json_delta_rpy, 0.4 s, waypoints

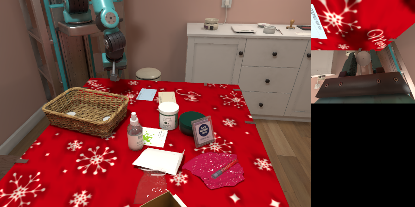R 584 -113 109, -47 15 -87, -36 -93 3, 37. Camera 1448 -553 512, -68 53 -51, 62 79 0

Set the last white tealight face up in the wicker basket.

{"arm": {"position": {"x": 62.2, "y": -88.7, "z": 28.2}, "rotation": {"roll": -15.5, "pitch": -33.0, "yaw": -7.9}, "grip": 0.35}}
